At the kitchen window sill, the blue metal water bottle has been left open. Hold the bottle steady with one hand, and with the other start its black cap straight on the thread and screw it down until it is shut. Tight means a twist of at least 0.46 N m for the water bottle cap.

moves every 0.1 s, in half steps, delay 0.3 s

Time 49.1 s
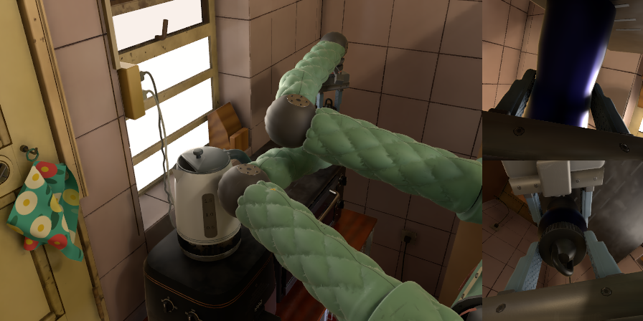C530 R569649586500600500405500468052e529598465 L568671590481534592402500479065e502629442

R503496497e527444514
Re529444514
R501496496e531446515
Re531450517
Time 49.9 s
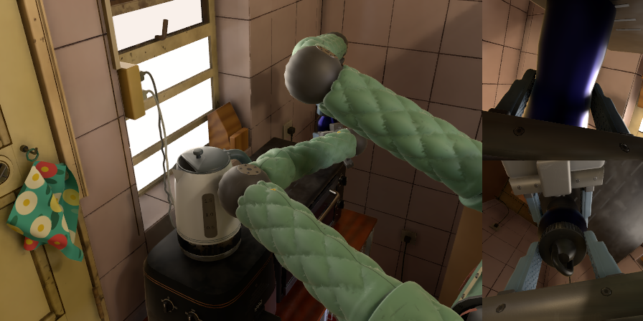C530 R569649586500600500405500468052e540570463 L568671590481534592402500479065e502629442

Re540458527
Re536468526 L501496496500502500540
L501496496500502500540
L500496494500500500540
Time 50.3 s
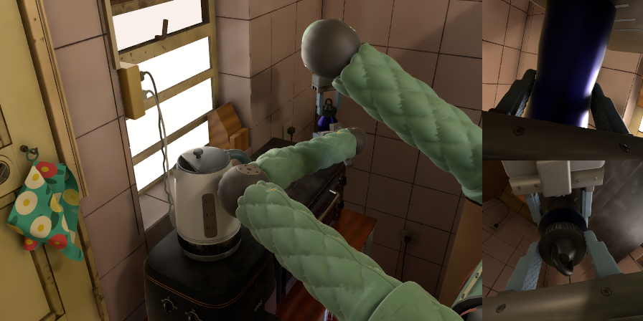C530 R569649586500600500405500468052e546560464 L568671590481534592402500479065e502629442

L502494484500500500527
R499494496 L506492469
R499484496 L510488447e481494487
R493474494502498501500 L514484431
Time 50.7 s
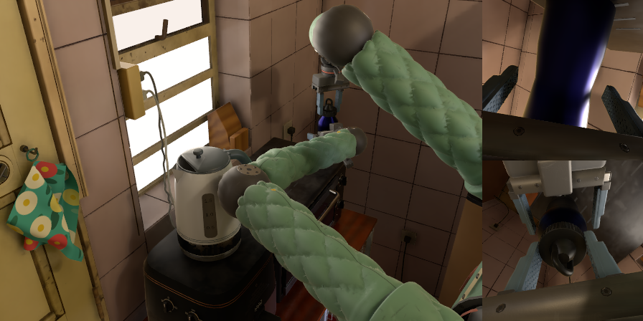C530 R569649586500600500405500468052e552554465 L568670590481534592402500480105e501629442

R473464493502494501500e496506507 L517480422
R447464490501490498500e490510506 L515482428
R420476489500486500500e484520506 L510488449
R402492488500482500500e495512511 L506494469
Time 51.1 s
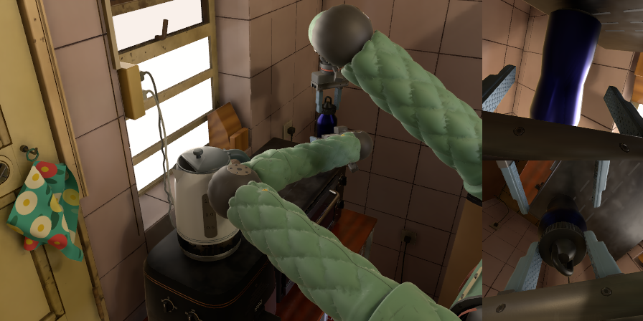C530 R568646586500600500406500467052e552554464 L570668579481534592402500480110e497627438

R395498490500480500500e510498517
R392496492500478500500e507500521 L503496495
R393496488501478502500e500510523
R394494486501480502500e490522522
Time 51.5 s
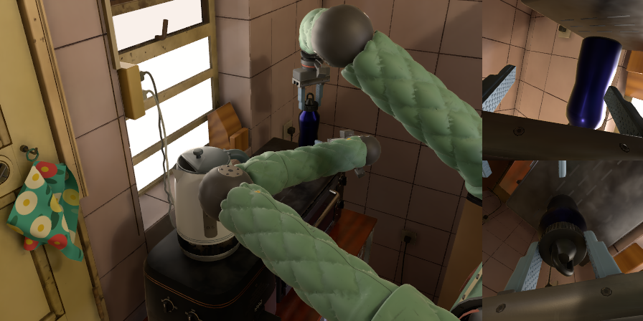C530 R548643584501600500411501455052e552552460 L572667569481534592402500480110e492625435

R393492483501480502500e481534524
R395494484500480500500e474544528
R392496485500480500500e466560528
R391498489500480500500
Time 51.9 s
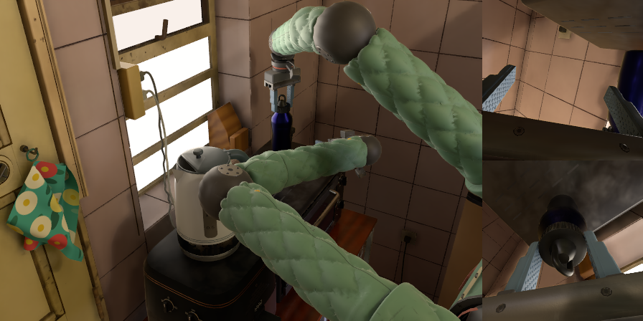C530 R525643582500600500419500442052e551553460 L573667569481534592402500480110e492625435

R393496496500478500500 L501498498
R395496505499478502500
R400496517501478502500e472582567
R403494528501478502500e472600580
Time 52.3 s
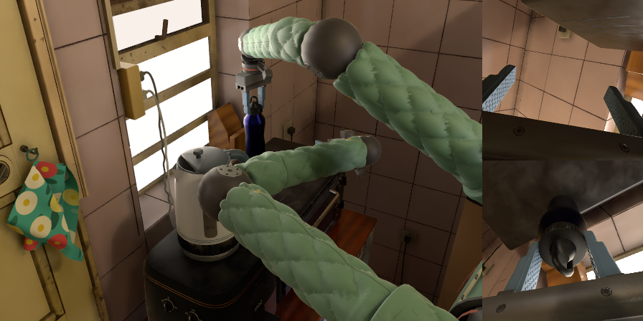C530 R505643580501600500427501432052e546559460 L572667569481534592402500480110e492625435

R403496538502476501500e479614600
R412504543500478500500e495618619
R430520537500482500500e500620614
R451536526501486502500e503608596
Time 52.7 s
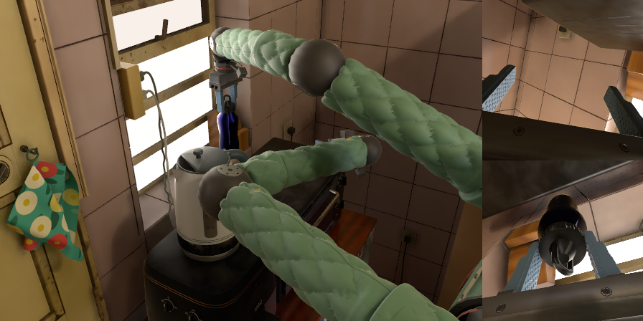C530 R484643585500600500439500421052e541571468 L573667569481534592402500480110e492625435

R475542510501492502500e504584571
R494536500e506562555
R502526494e507550550
R502520494
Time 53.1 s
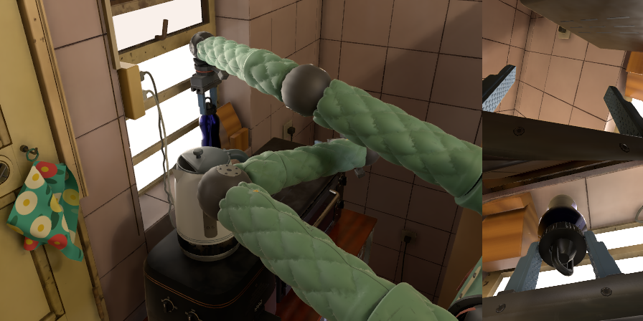C530 R469649594501600500449500414052e539589483 L572667570481534592402500480110e492625435

hold
R501502498
hold
hold
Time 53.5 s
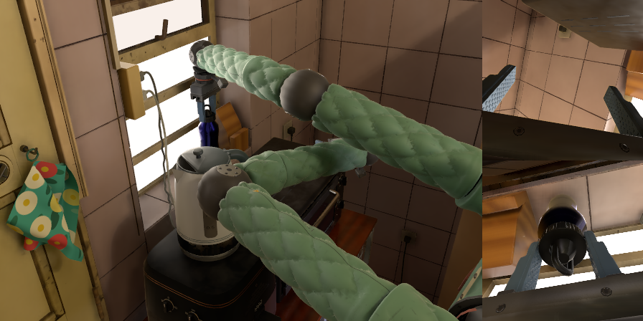C530 R469655593500600500450500414052e538592483 L572666569481534592402500480110e492625435

R502494494
R502496494
R503500497
R502504499498500499500
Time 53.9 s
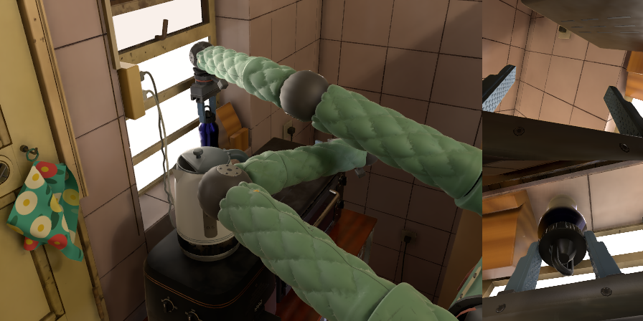C530 R469656594500600500449500414052e538593484 L572667570481534592402500480110e492625435

R502506499
R501508496
R503496495
R502496494 L499496496
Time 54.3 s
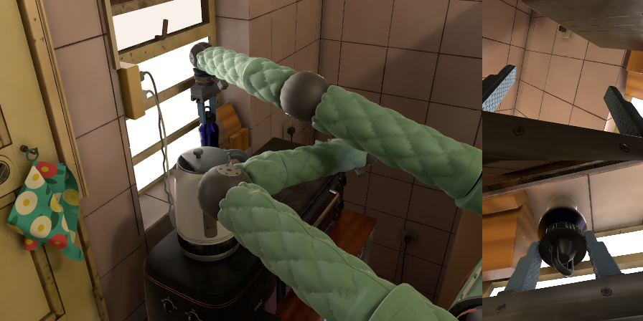C530 R469656594500600499450499414052e539594486 L572667569481534592402500480110e492625435

hold
hold
hold
hold
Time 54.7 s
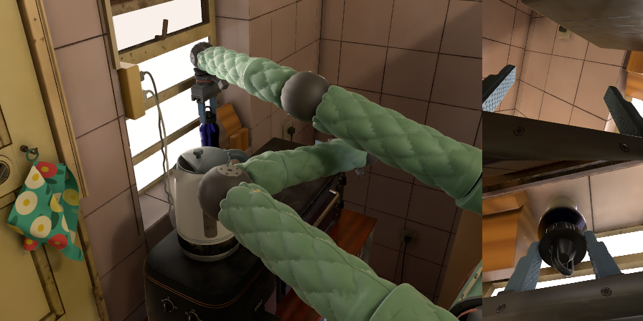C530 R469656594500600499449500414052e539594486 L572667569481534592402500480110e492625435

R500496494502498501520
hold
R502488494
R503474495
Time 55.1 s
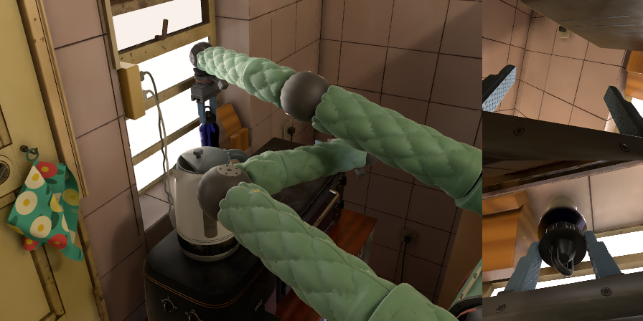C530 R469656594500600500450500413053e539594485 L572667569481534592402500480110e492625435

R502452494
R504434493
R517418490
R535418485
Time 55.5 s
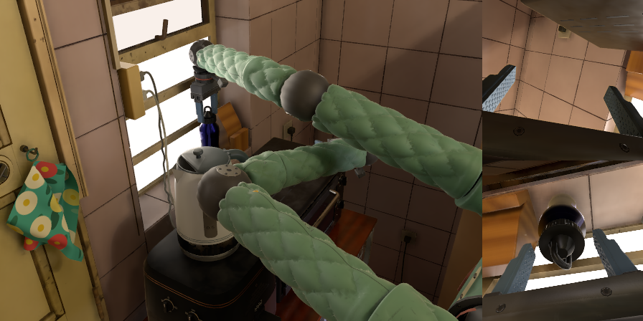C530 R469653594500600500450500413072e539593485 L572667569481534592402500480110e492625435

R549432480
R554456477e509478498
R544474481
R528484487
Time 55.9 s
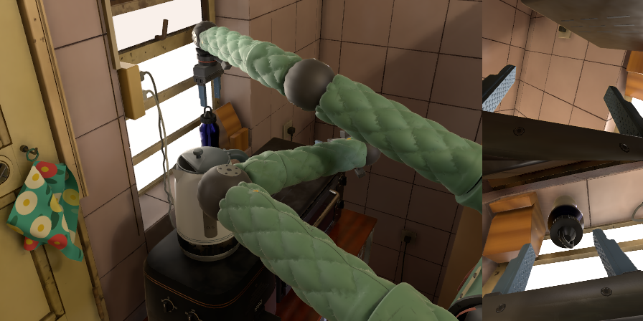C530 R475637593500600500450500413072e541583480 L572667569481534592402500480110e492625435

R514494495
R507496498
hold
hold
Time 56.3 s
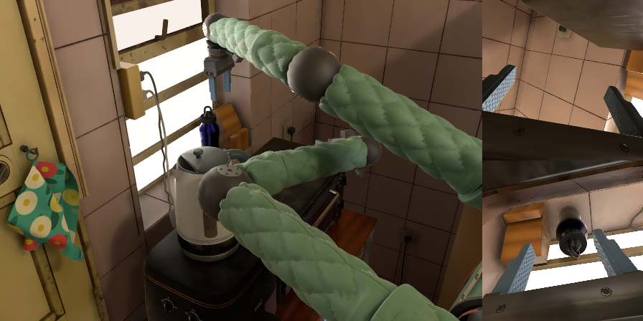C530 R482633590500600500450500413072e541577476 L572666569481534592402500480110e492625435

hold
hold
R500494492
hold
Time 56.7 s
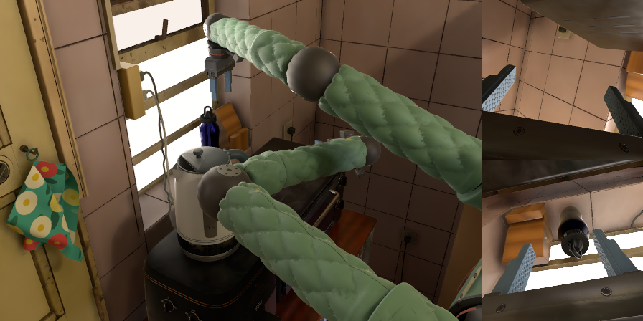C530 R482634591500600500450500413072e541577475 L572667569481534592402500480110e492625435

hold
hold
R502496494
hold
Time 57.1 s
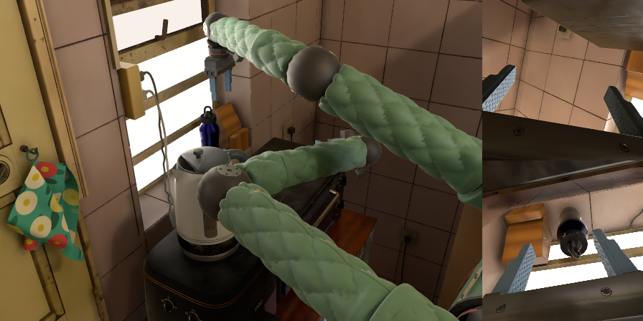C530 R482633590500600500450500413072e541577475 L572666569481534592402500480110e492625435

hold
hold
hold
hold
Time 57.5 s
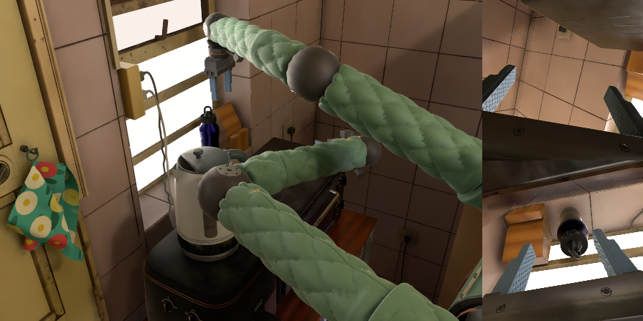C530 R482633590500600500450500413072e541577475 L572667569481534592402500480110e492625435

hold
hold
hold
hold
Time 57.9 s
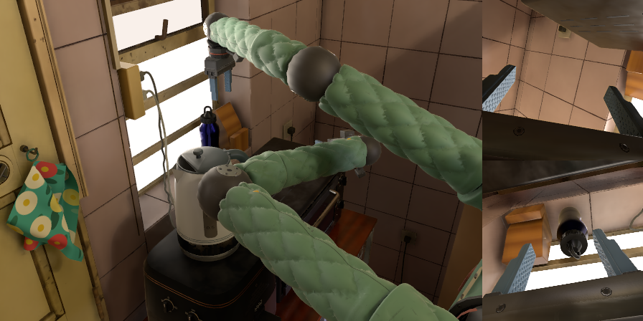C530 R482633590500600500450500413072e541577475 L572667569481534592402500480110e492625435

hold
hold
hold
hold
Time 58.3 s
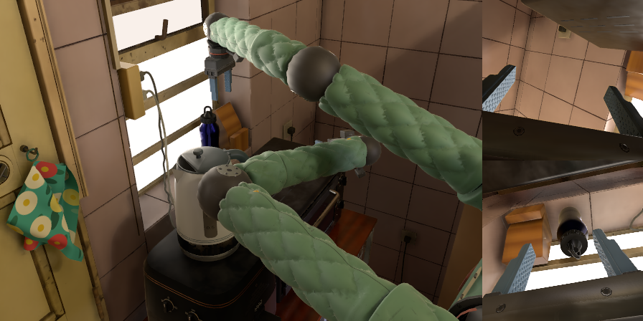C530 R482633590500600500450500413072e541577475 L572667569481534592402500480110e492625435

done
